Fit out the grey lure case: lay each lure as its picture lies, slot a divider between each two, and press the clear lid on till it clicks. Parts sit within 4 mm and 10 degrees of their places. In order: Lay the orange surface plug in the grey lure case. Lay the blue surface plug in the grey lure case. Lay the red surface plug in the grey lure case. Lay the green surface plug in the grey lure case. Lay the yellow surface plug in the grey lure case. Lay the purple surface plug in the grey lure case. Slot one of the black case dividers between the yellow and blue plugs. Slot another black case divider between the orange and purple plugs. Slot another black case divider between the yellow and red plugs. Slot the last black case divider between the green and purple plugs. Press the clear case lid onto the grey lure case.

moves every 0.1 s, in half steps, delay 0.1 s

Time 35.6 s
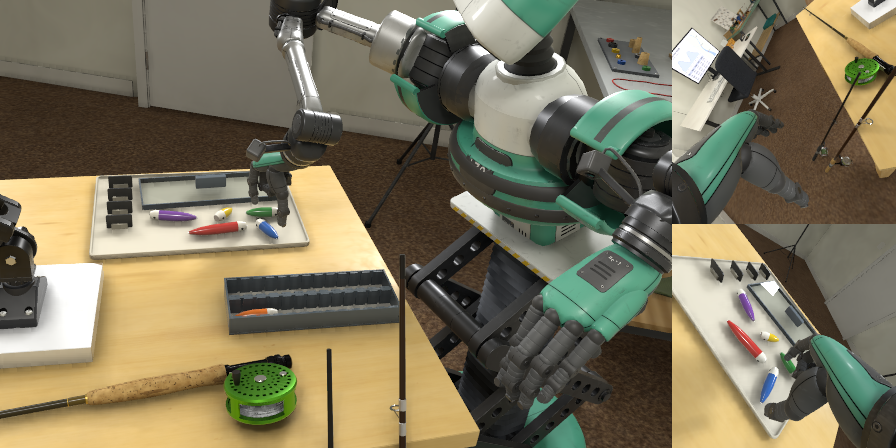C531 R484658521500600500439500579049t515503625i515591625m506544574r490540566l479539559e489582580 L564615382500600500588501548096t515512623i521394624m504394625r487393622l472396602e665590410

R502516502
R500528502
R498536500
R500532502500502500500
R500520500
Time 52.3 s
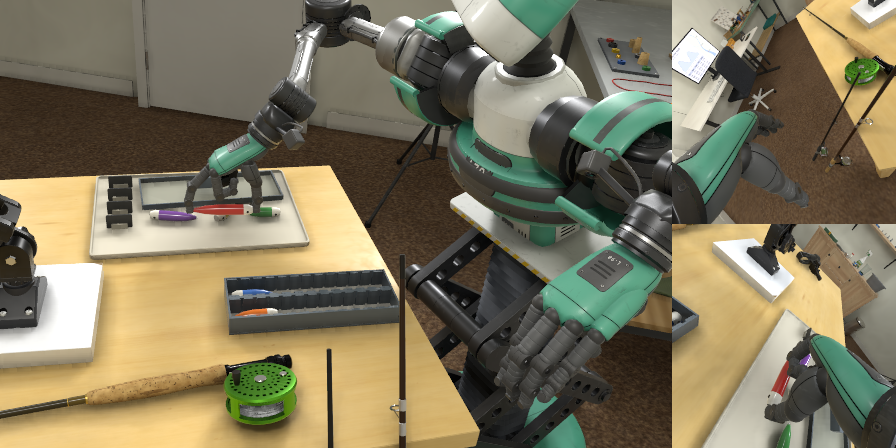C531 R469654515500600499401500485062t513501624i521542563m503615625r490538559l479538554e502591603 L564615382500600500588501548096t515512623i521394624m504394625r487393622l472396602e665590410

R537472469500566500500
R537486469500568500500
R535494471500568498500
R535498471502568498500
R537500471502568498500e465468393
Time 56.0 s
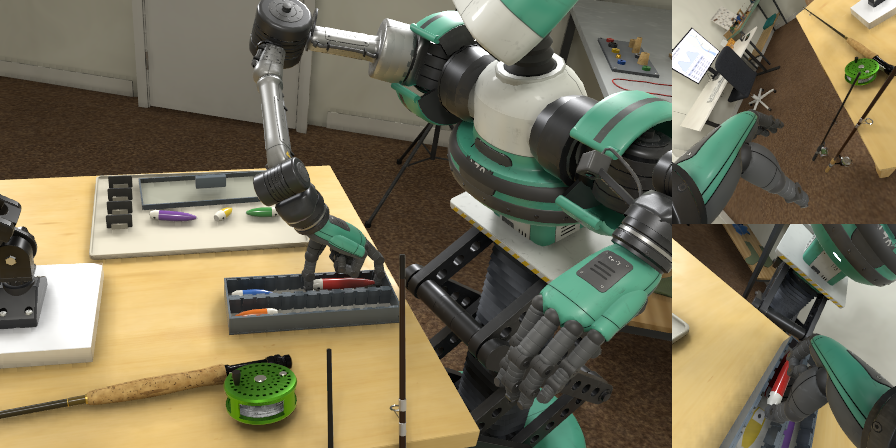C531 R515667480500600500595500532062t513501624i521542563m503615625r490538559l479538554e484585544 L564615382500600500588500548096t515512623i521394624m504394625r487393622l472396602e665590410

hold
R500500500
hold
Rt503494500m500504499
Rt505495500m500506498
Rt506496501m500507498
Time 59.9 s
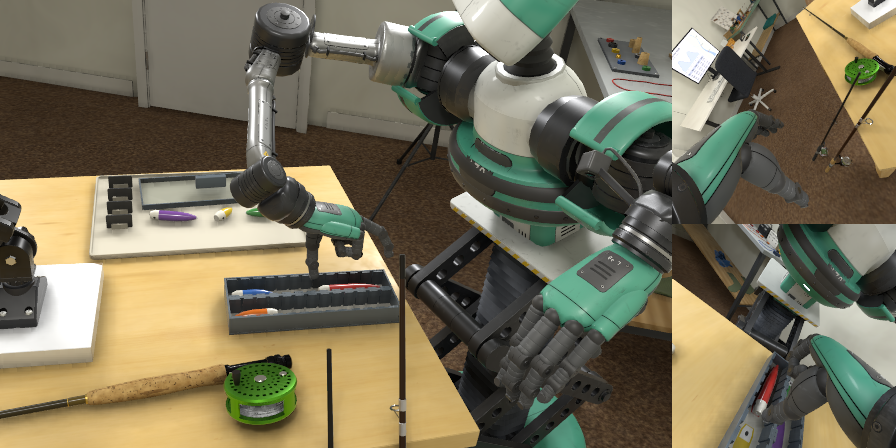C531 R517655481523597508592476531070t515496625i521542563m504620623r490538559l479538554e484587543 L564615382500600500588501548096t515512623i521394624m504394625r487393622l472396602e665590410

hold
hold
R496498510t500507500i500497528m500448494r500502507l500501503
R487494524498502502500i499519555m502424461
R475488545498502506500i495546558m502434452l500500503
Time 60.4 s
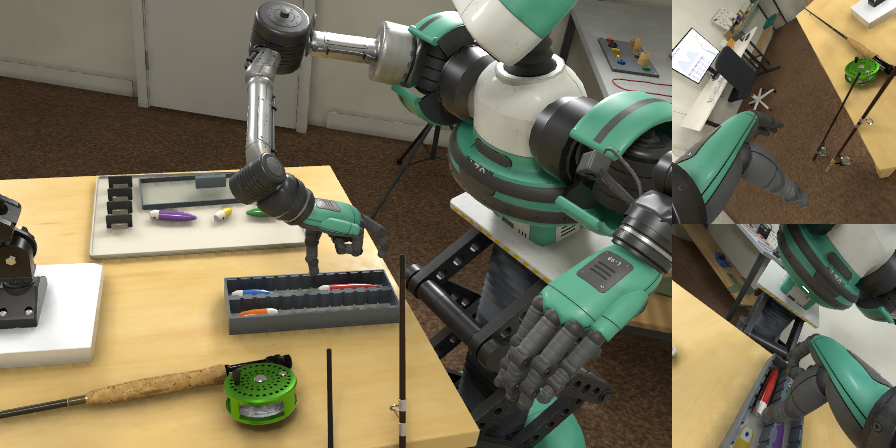C531 R516655483523597508592476530038t515501625i521538590m504570617r490539564l479539556e483586545 L564615381500600500588500548096t515512623i521394624m504394625r487393622l472396602e665590410

R462484565498504508500i497548535r500501501
R453482579498506510500i495531509r500501500l500500502
R449486586498506510500i498513501m500499494
R449490590498504510500i498506500e517484591
R447494592498504510500
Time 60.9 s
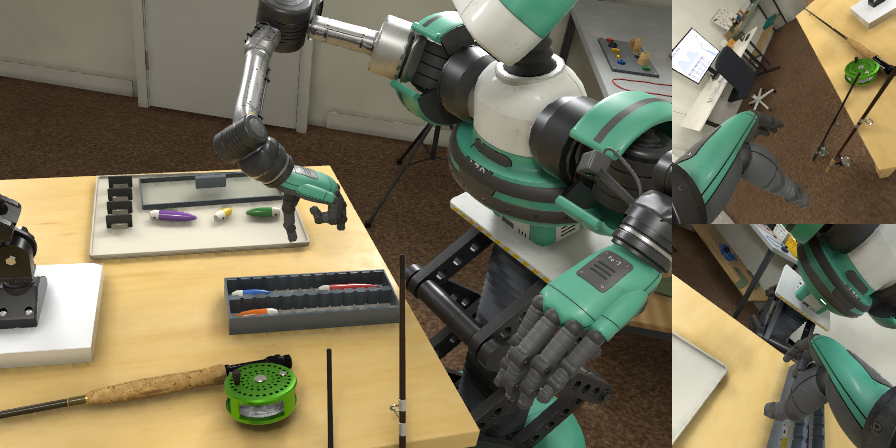C531 R503652502515599504595485527048t515503625i516589626m506543575r490540566l478539559e485583567 L564615382499600500588501548096t515512623i521394624m504394625r487393622l472396602e665590410

R447498590498506512500
R447504590500506512500
R447510590500506512500
R447516588500506510500
R451522582500504510500e532512559
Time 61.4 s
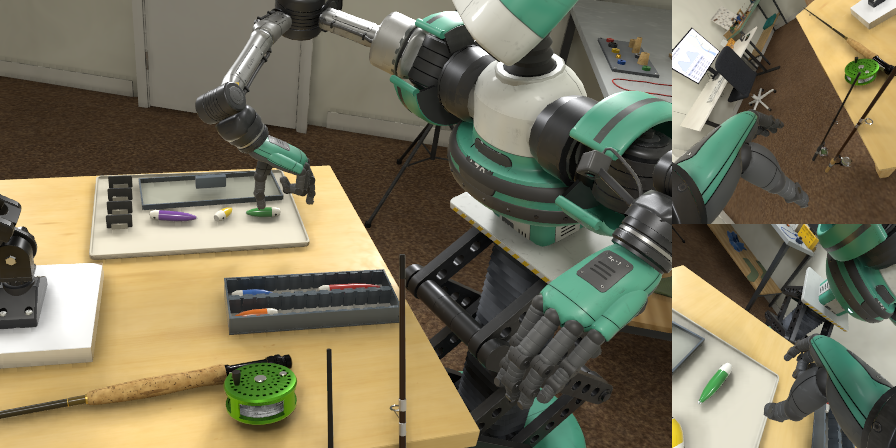C531 R489653524505600500598495522048t515503625i515590625m506543574r490540566l478539559e492585589 L564615382499600500588501548096t515512623i521394624m504394625r487393622l472396602e665590410

R458524573500504510500e529510547
R468518553
R481512533502502504500
R490504514
R496502504
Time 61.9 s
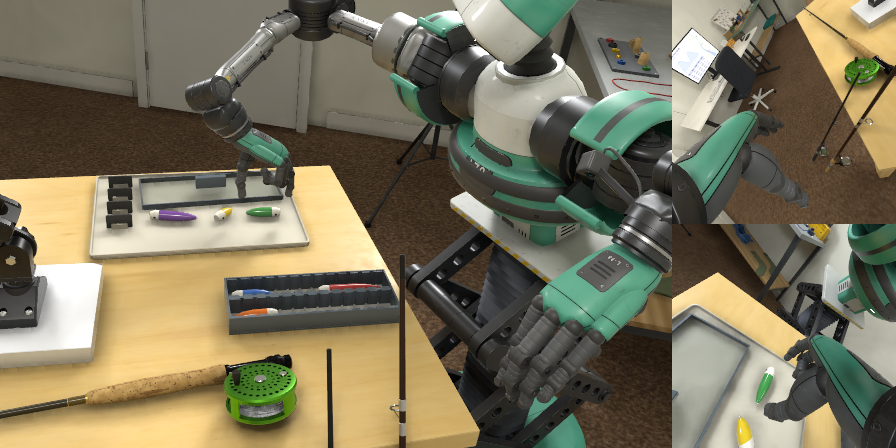C531 R481657536500600500598500519048t515503625i515590625m506543574r490540566l478539559e497587596 L564615382500600500588500548096t515512623i521394624m504394625r487393622l472396602e665590410

R500500500
hold
R500500500
R498510500
R498522502
R500536502
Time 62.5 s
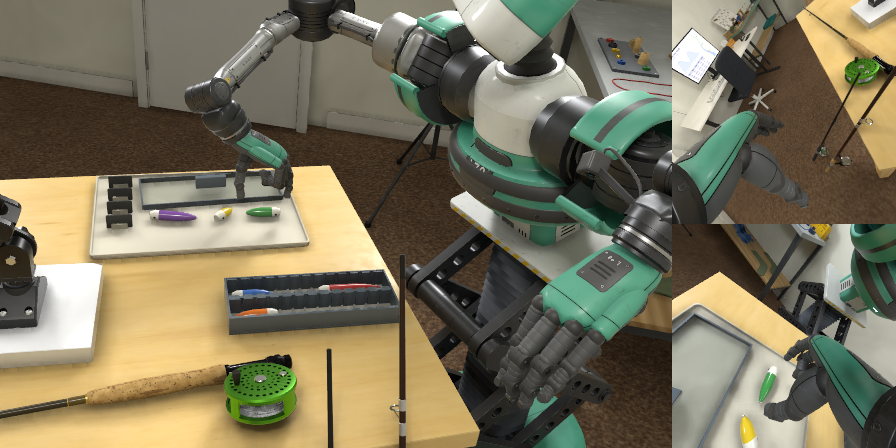C531 R481660537500600500598500519048t515503625i515590625m506543574r490540566l478539559e496588596 L564615382500600500588501548096t515512623i521394624m504394625r487393622l472396602e665590410

R500544500
R500538500
R500526500e498516500
R500512500
hold
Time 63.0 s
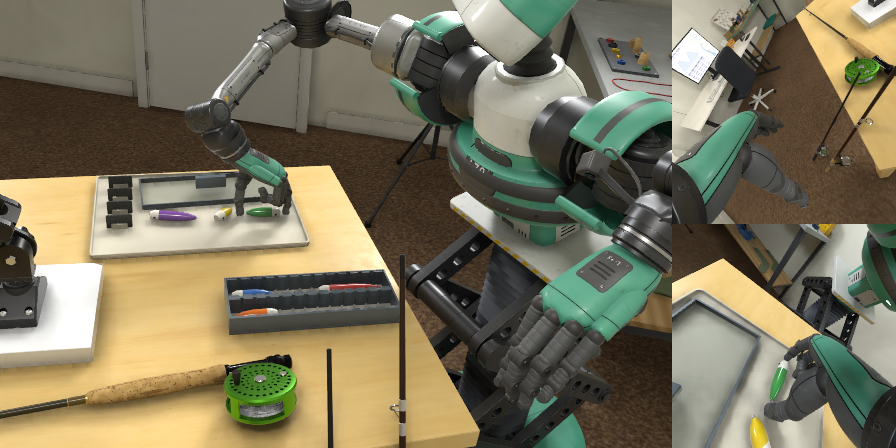C531 R481668537501600500598499519048t515503625i515590625m506543574r490540566l478539559e495591595 L564615382500600500588500548096t515512623i521394624m504394625r487393622l472396602e665590410

hold
hold
Rt500502500i500497500
Rt500504500i500495500
Rt500504500i500495500
Rt500504500i500495500
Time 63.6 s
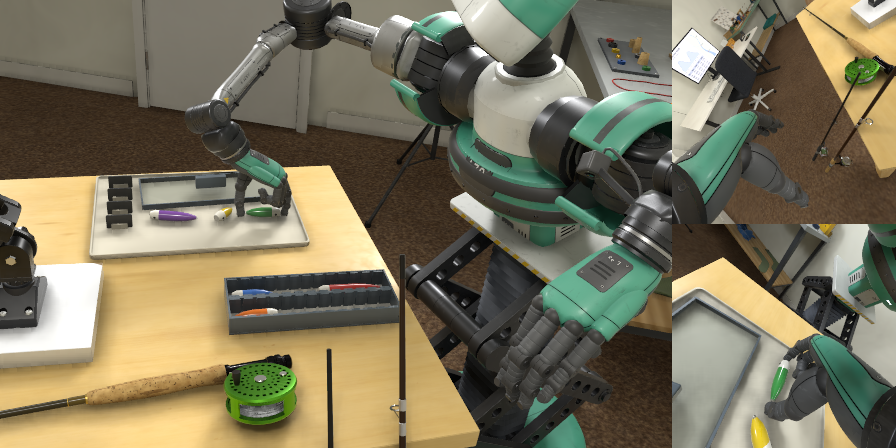C531 R481668537500600500598500519043t515506625i515586625m506543574r490540566l478539559e495591595 L564615382500600500588501548096t515512623i521394624m504394625r487393622l472396602e665590410

Rt500504500i500495500
Ri500495500
Ri500497500
Rt500507500i500493500m500500497r500500498l501501498
Rr500500497
Rt501507500i501492500m500500497l501501497
Rt501508500m500500497r500500497
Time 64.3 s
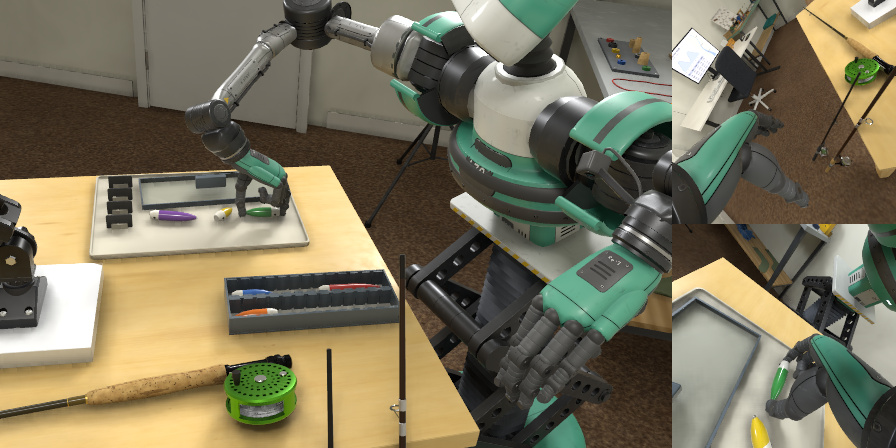C531 R481668537500600500598500519040t515508624i515583625m506543572r490540563l479540557e495591595 L564615382500600500588501548096t515512623i521394624m504394625r487393622l472396602e665590410

Rm500500497r500500497l500500498
Rt500508500m500500497l500500498
Rm500500497r500500497l500500498
R500488500
R502476500m500500497l500501498
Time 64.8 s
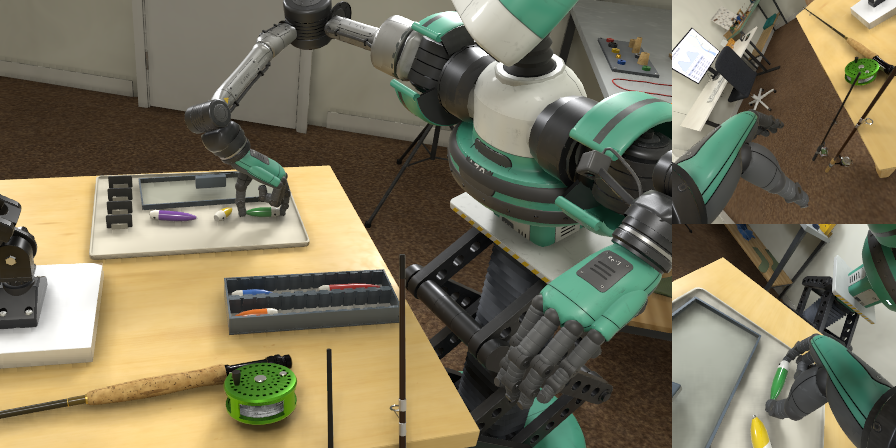C531 R481667537500600500598500519040t515508625i515583626m506543567r491540559l479540554e495591595 L564615382500600500588500548096t515512623i521394624m504394625r487393622l472396602e665590410

R508464490m500501498r499501498
R517460475
R530452453
R538446433
R549450420
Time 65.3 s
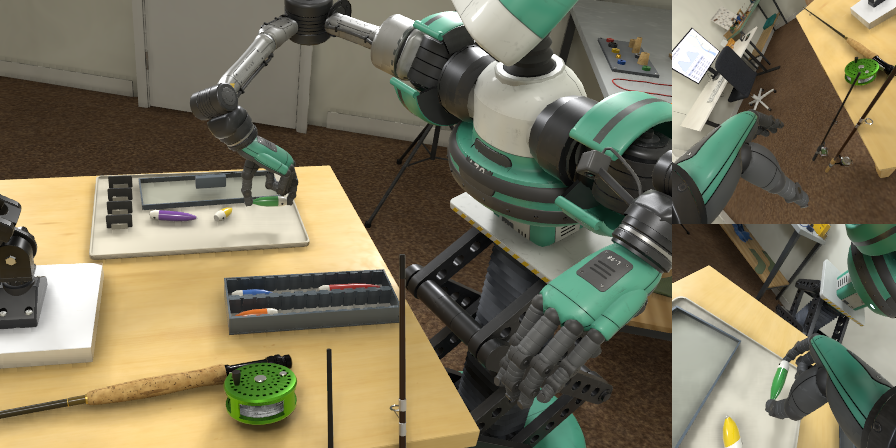C531 R486656528500600500598500519040t515508625i515583626m506544565r490541558l478541552e494588592 L564615382500600500588501548096t515512623i521394624m504394625r487393622l472396602e665590410

R555462412e474474449
R557476408e472472439
R557488406
R557496406498498500500
R557500404
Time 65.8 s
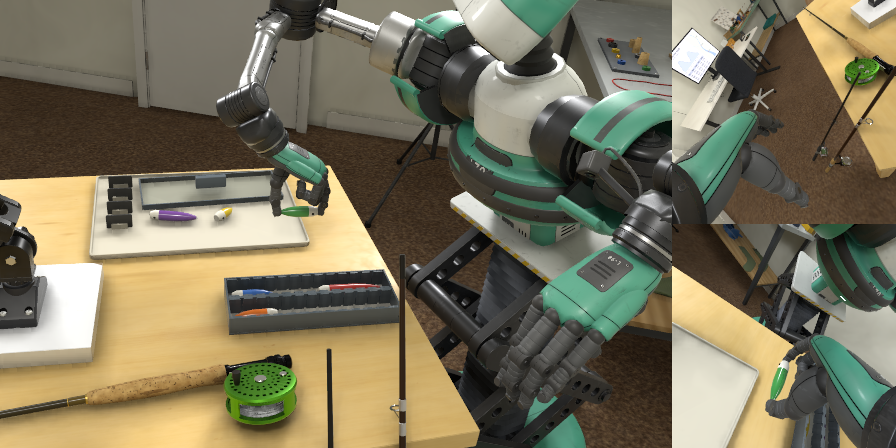C531 R501650505500600501598500520040t515508625i515583626m506544565r490541558l478541552e487582575 L564615382500600500588500548096t515512623i521394624m504394625r487393622l472396602e665590410

R557502404
R559504404498500498500e485492405
R559512404
R557518406
R553528414498500500500
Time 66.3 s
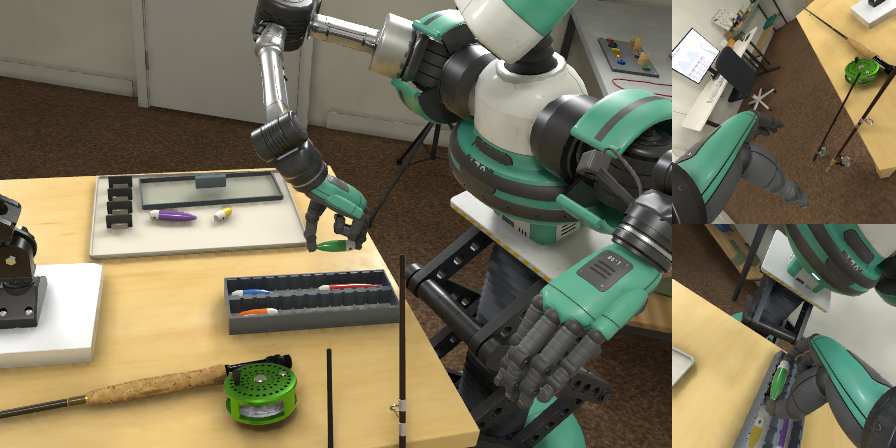C531 R517652481500600501598500521040t515508625i515583626m506544565r490541558l478541552e484581550 L564615382500600500588501548096t515512623i521394624m504394625r487393622l472396602e665589410

R545528421
R534524443
R521516463
R509508484
hold
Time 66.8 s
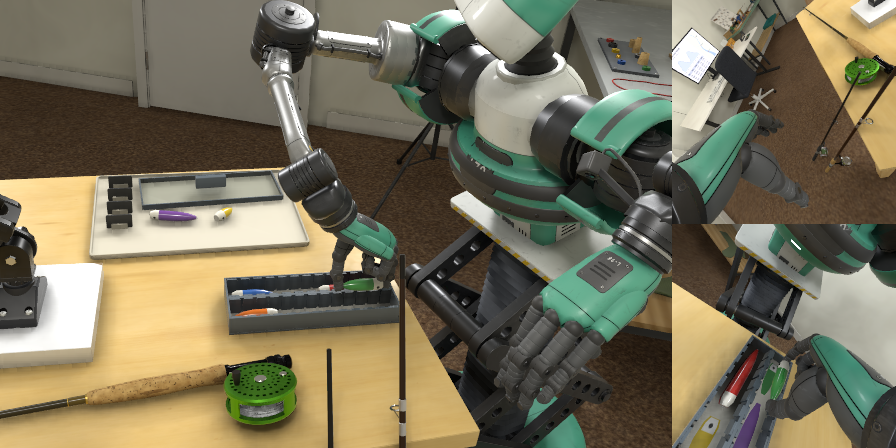C531 R525657468500600501598500521040t515508625i515583626m506544565r490541558l478541552e485585536 L564615382500600500588500548096t515512623i521394624m504394625r487393622l472396602e665590410

R498500500
hold
R500502500498498500500
R500506500
R498512500496498498500
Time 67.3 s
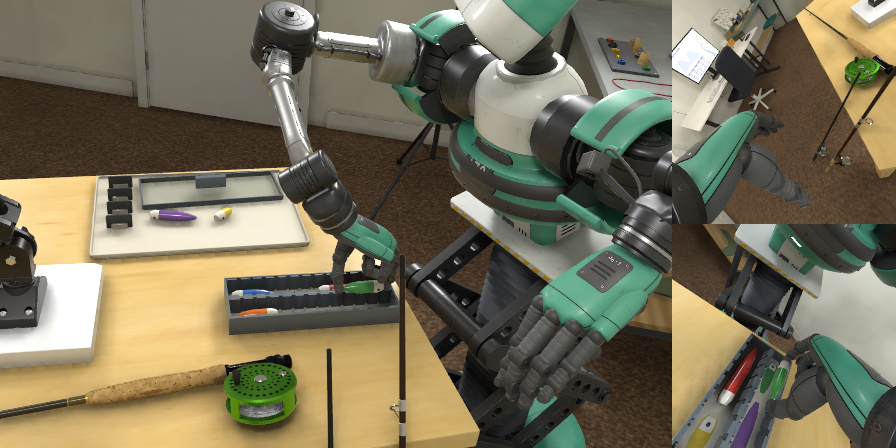C531 R525658468500600499598500522040t515508625i515583626m506544565r490541558l478541552e485585537 L564615382500600500588501548096t515512623i521394624m504394625r487393622l472396602e665590410

R496532500
R498548502
R500546502
R500532500
R500516500
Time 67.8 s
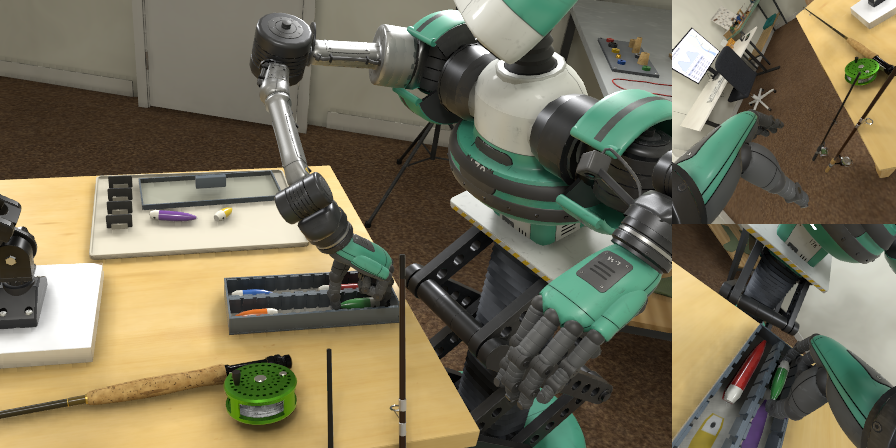C531 R525667468501600498597499522040t515508625i515583626m506544565r490541558l478541552e485590536 L564615382500600500588500548096t515512623i521394624m504394625r487393622l472396602e665590410

hold
hold
hold
Rt501504500i500497500r500501500
Rt500499500i500499500r500500499
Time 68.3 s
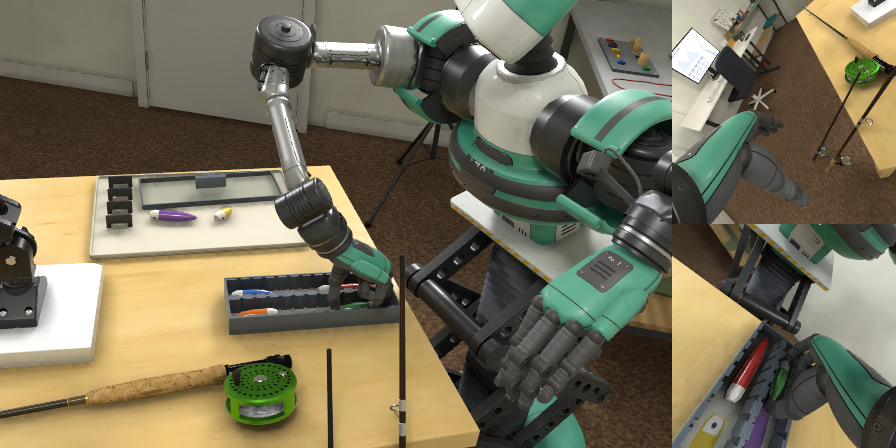C531 R525668468501600498597499522041t515508625i515583626m506544565r490541558l478541552e485591536 L564615382500600500588501548096t515512623i521394624m504394625r487393622l472396602e665590410

Ri500501500r500499500
Rt500498500i500502500r500499500
hold
Rt500499500r500501500
Ri500502500m500500501r500500501l500500501
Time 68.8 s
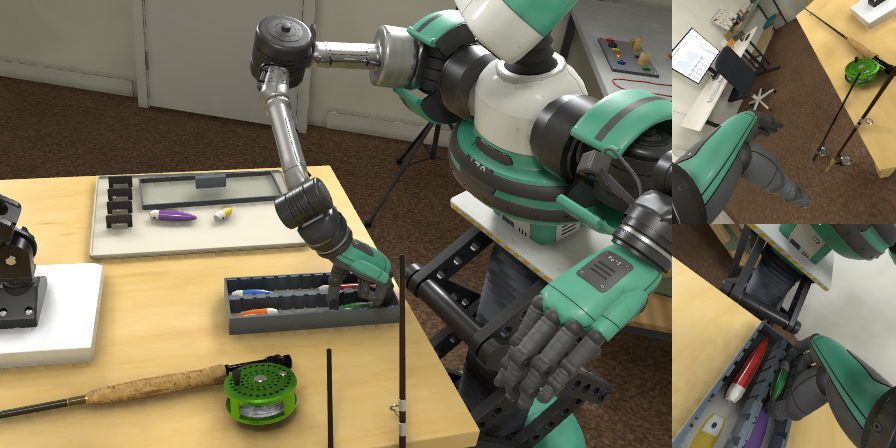C531 R525668468501600498598499522044t515506625i515585626m506544565r490541558l478541552e485591536 L564615382500600500588500548096t515512623i521394624m504394625r487393622l472396602e665590410

Rt500501500i500502500m500499505r500499503
R500498500500500498500t500501500i500502500m500500506r500499506l501497503
R500498500502500494500m500500506l501499505
R498496500502500488500m500500504r500500504l500499504
R496492498503498482500m500500503r500500502l500500503
R494490498505498476500r500500502l500500502
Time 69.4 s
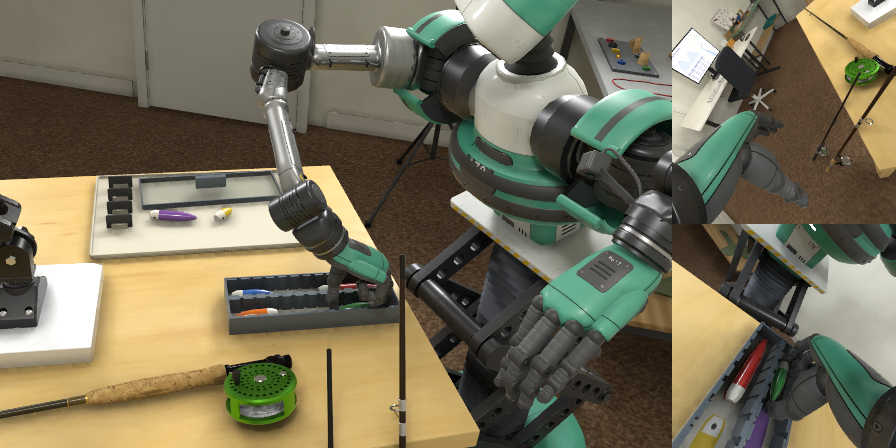C531 R524667468509600500597491522044t515506625i515587626m506544573r490540564l478539558e485593536 L564615382500600500588501548096t515512623i521394624m504394625r487393622l472396602e665590410

R494488500507498470500
R492490500507500468500m500500501
R490490498505500472500l500500501
R492494498505500478500
R496496500504500486500
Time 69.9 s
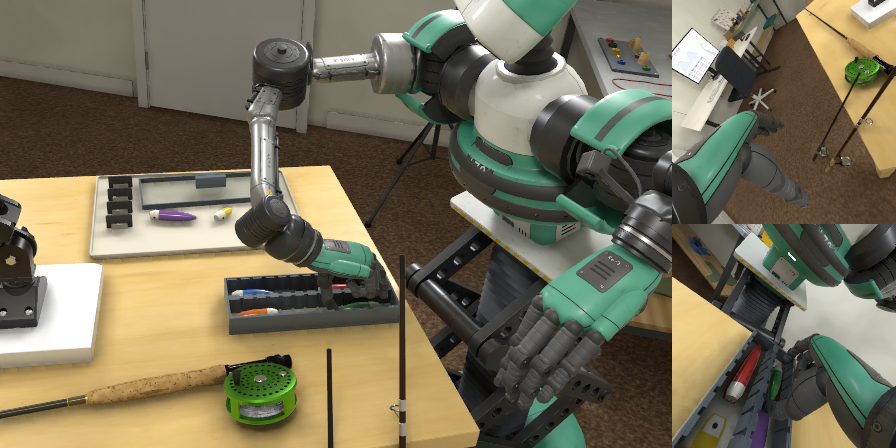C531 R523664468533594505592467522044t515506625i515587626m506544574r490540566l478539559e485601534 L564615382500600500588501548096t515512623i521394624m504394625r487393622l472396602e665590410

R498498500502500492500
hold
hold
hold
R510498502
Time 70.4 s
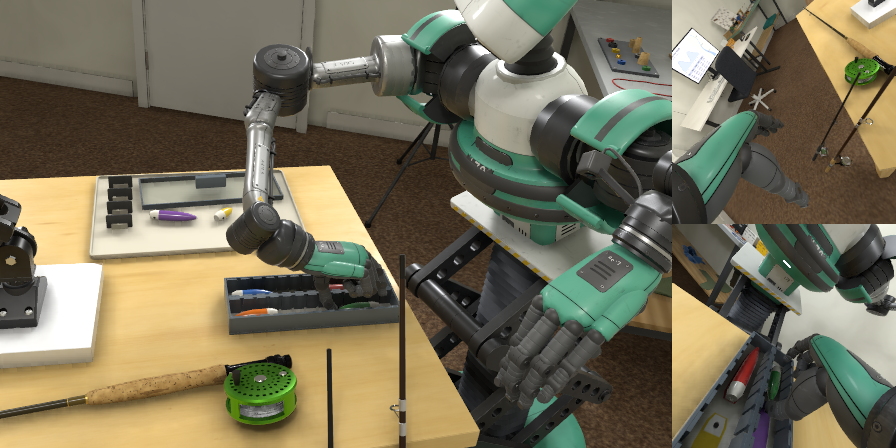C531 R523664468536593506590463521044t515506625i515587626m506544574r490540566l478539560e486602533 L564615382500600500588501548096t515512623i521394624m504394625r487393622l472396602e665590410

R518496505
R522498505
R520498505e498492502
R514500502
R506498502
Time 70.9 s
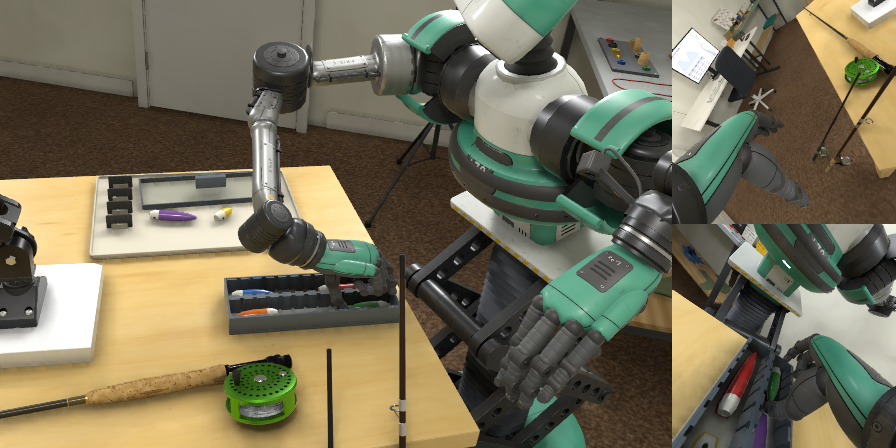C531 R527664469536593506591464522044t515506625i515587626m506544574r490540566l478539560e485601534 L564615382500600500588500548096t515512623i521394624m504394625r487393622l472396602e665590410

R500494500
R496484500
R496470500
R498458500
R500462500
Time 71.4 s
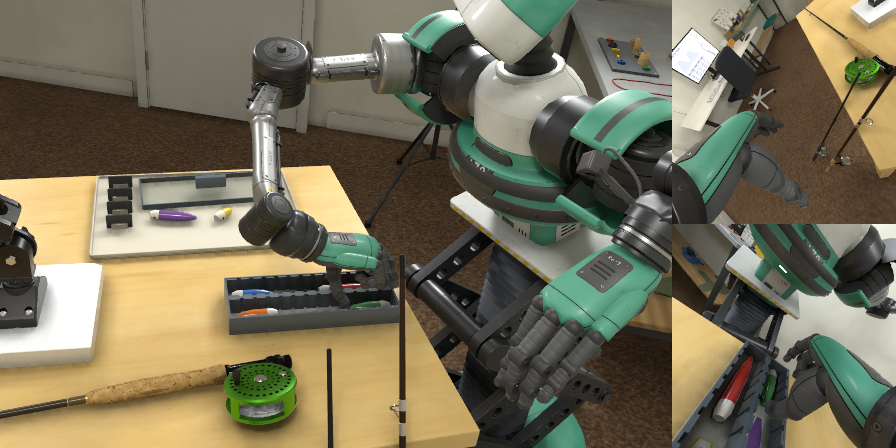C531 R527658469536593506591463521044t515506625i515587626m506544574r490540566l478539560e485598535 L564615382500600500588501548096t515512623i521394624m504394625r487393622l472396602e665590410

R502474500
R502486500
hold
hold
hold
R492496510500496500500t500504500i500496500
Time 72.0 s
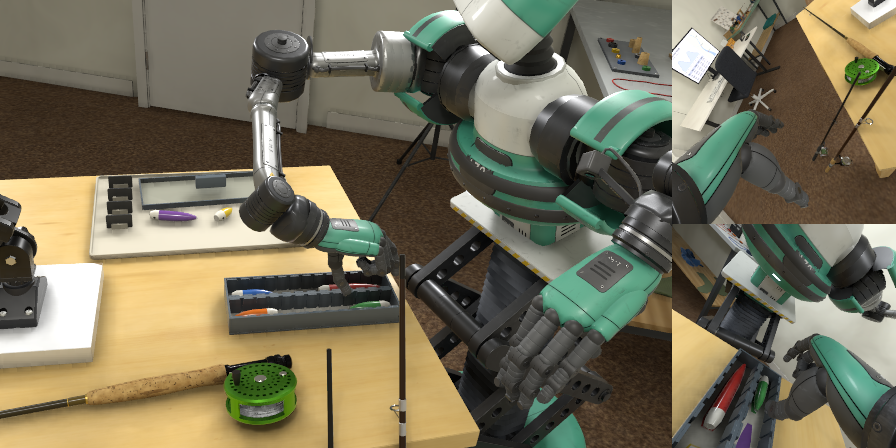C531 R527655469536593506591464521044t515506625i515587626m506544574r490540566l478539560e485596536 L564615382500600500588500548096t515512623i521394624m504394625r487393622l472396602e665590410

R481492521500492502500
R463486539498488506500i500496500
R448482554498482510500t500503500i500496500
R436482568498476512500t500499500i500501500
R432484574498474512500t500511499i500489499m500500499r500501499l501500499
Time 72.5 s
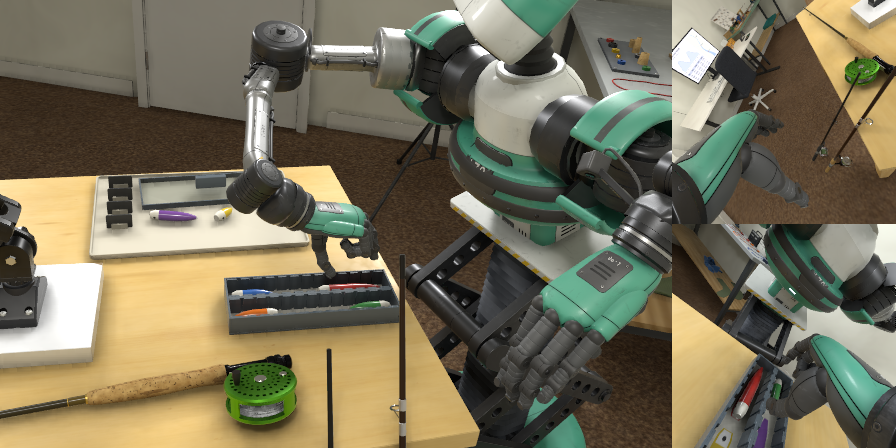C531 R516651479530595509589469534037t515511625i515582626m506544574r490540566l478539560e483593543 L564615382499600500588501548096t515512623i521394624m504394625r487393622l472396602e665590410

R429488578498472512500t500501500i500498500m501500500r500501500l501500500e497476544
R427494580498472512500t500508499i500492499m500500499e499476546
R425496580496472514500t500497500i500504500m500500501r500500501e500480548
R425498580496472514500t500498500e502486550
R427498580496472512500e504486550
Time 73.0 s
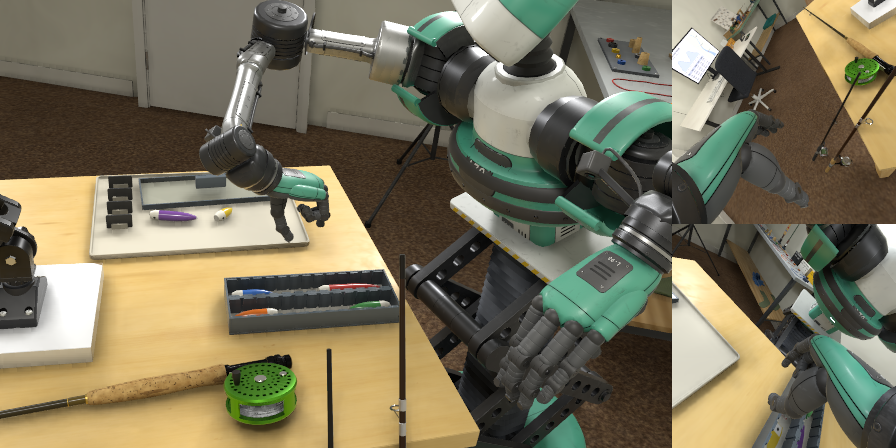C531 R497650499517598510581481556032t515515624i515579625m506544574r490540566l479539560e483587556 L564615382499600500588501548096t515512623i521394624m504394625r487393622l472396602e665590410

R427500580494472512500e508472548
R425502580494472512500e510472548
R425504580494472512500e512482552
R427512582494472510500
R427518580492472510500
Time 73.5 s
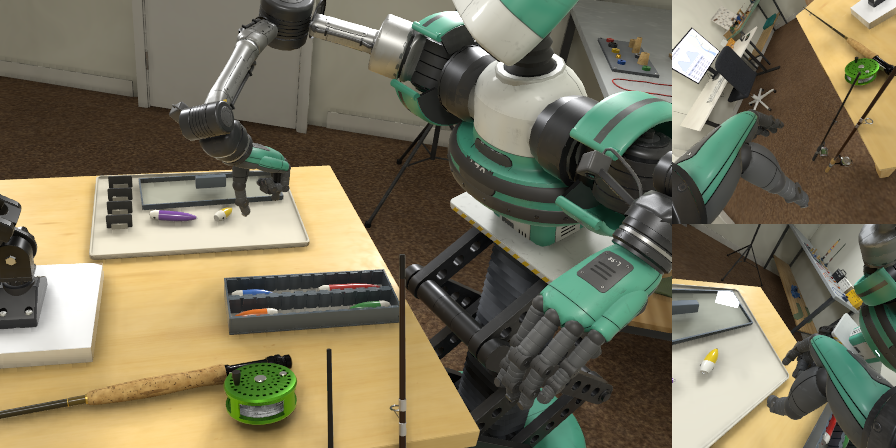C531 R479651517507600506568491573034t515513624i515580625m506544575r490540566l479539560e485583566 L564615382499600500588501548096t515512623i521394624m504394625r487393622l472396602e665590410

R434526574494474510500
R440528564494478510500
R456524547496484506500
R473516529498490504500
R488508514
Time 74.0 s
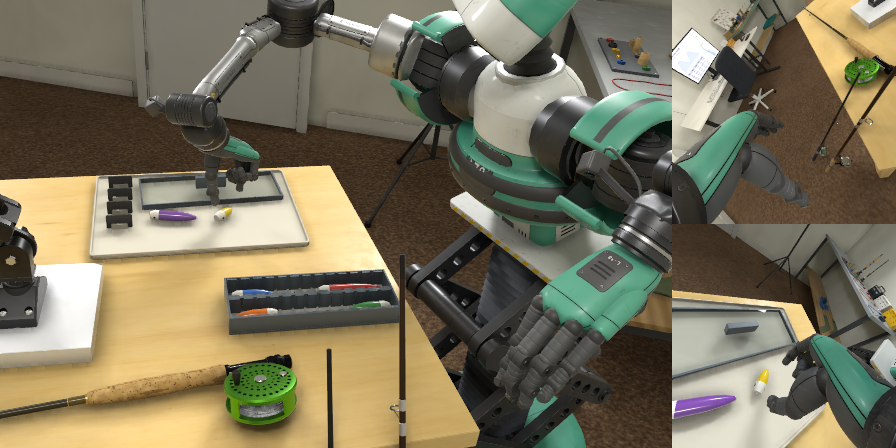C531 R463657532501600500553499585034t515513624i515580625m506544575r490540566l479539560e488586579 L564615382500600500588501548096t515512623i521394624m504394625r487393622l472396602e665590410

R494502506500498502500
hold
R500500500
hold
R500510500500498500500
R500520500
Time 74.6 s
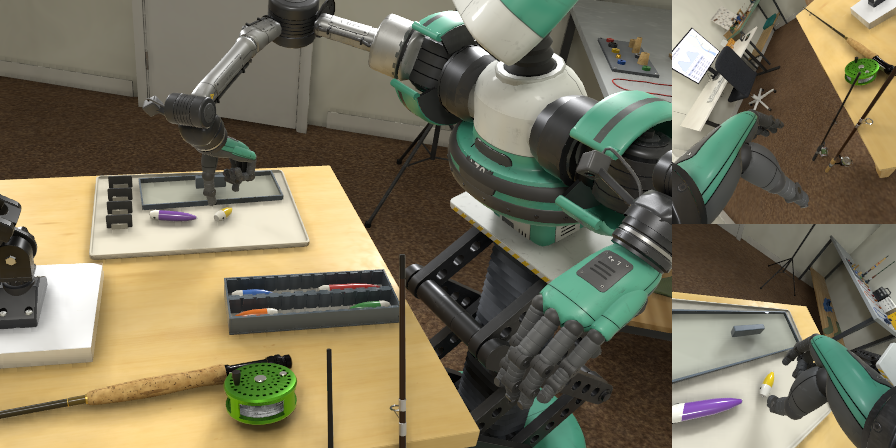C531 R463658533500600500552500585034t515513624i515580625m506544575r490540566l479539560e488586579 L564615382500600500588501548096t515512623i521394624m504394625r487393622l472396602e665590410

R500536500
R498544500
R498538500e496506492
R500524500
R500510500
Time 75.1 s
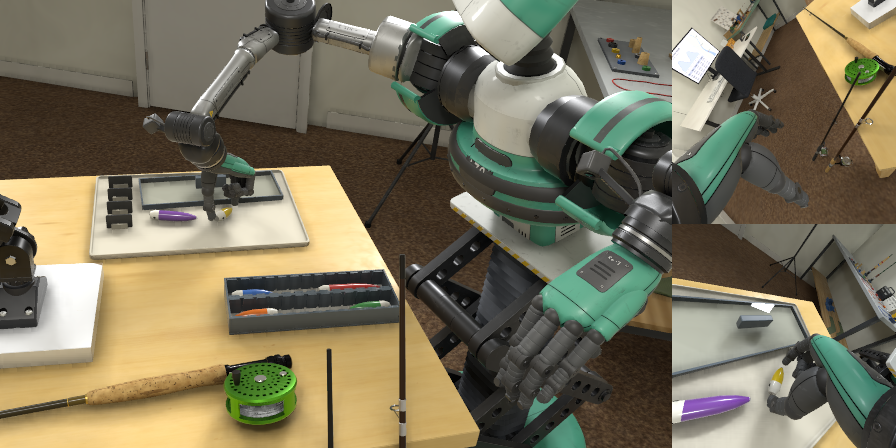C531 R462667533500600500552500586034t515513624i515580625m506544575r490540566l479539560e487589577 L564615382500600500588500548096t515512623i521394624m504394625r487393622l472396602e665590410

hold
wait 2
Rt500506500i500495500
hold
Ri500495500
Rt500504500i500495500
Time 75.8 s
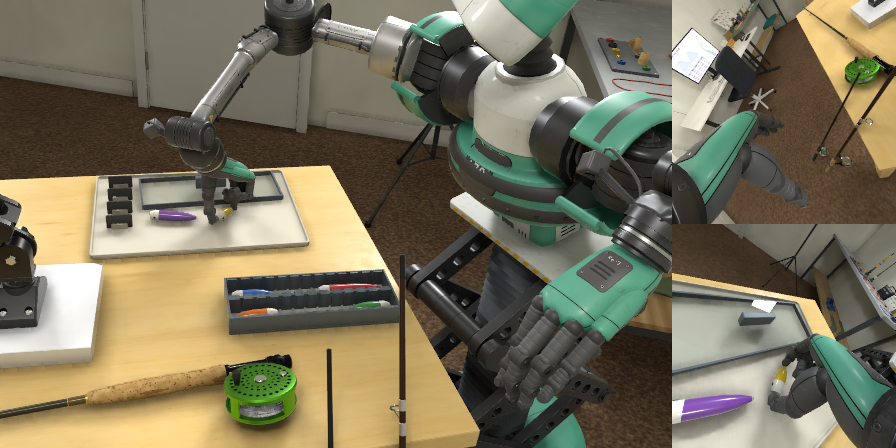C531 R462667533500600500552500586027t515518624i515576625m506544575r490540566l479539560e487589577 L564615382500600500588501548096t515512623i521394624m504394625r487393622l472396602e665590410

Rt500504500i500495500
Rt500502500i500497500m500500499
Rt500506499i500494499m500500497r500500497l500500498
Rl500500497
Rt500508499i501492499m500500497r500500497
Rm500500497r500500497l501500497
Rm500500497r500500497
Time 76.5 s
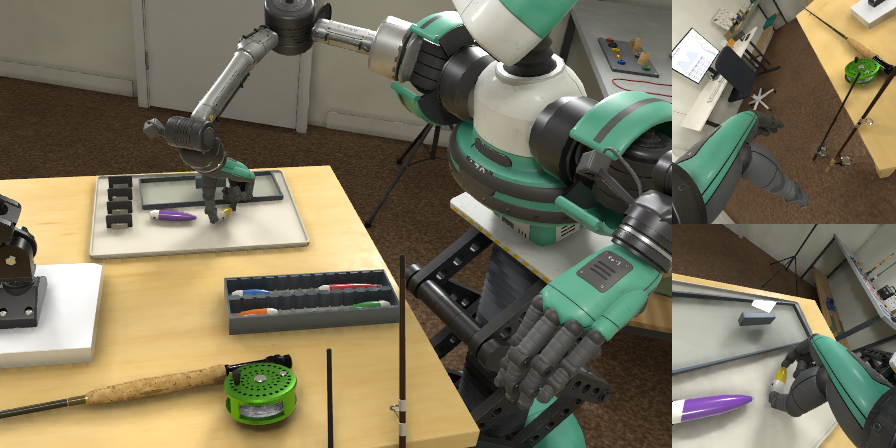C531 R462667533500600500552500586025t515519624i515574625m506544571r490540563l479539557e487589577 L564615382500600500588500548096t515512623i521394624m504394625r487393622l472396602e665590410

Rm500500497l501501498
Rm500500497r500500497l500500498
R502492500
R502480500m500500497r500501498l500501498
R504466494500492500500
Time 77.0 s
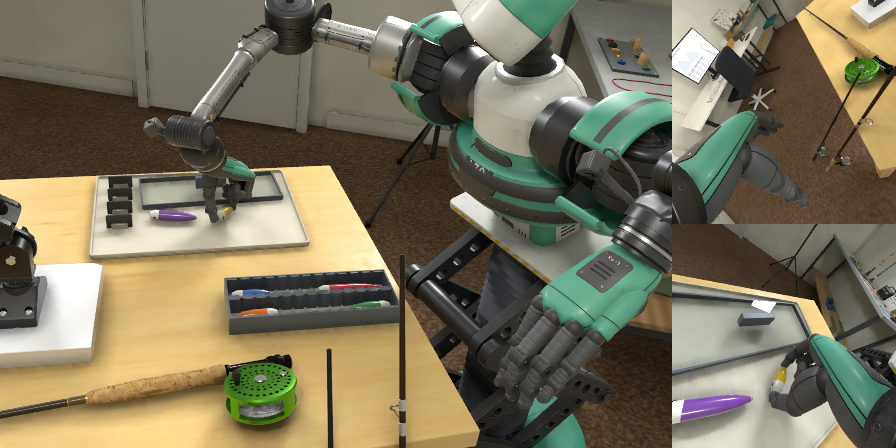C531 R463666533500600500552500586025t515519624i515574625m506544567r490540559l479539554e487589577 L564615382500600500588500548096t515512623i521394624m504394625r487393622l472396602e665590410

R511454482500480500500
R519446467500462500500m500501499r499501499l500501499
R530440453500446500500
R534446443500438500500e499454472
R536460441500434500500e499450464
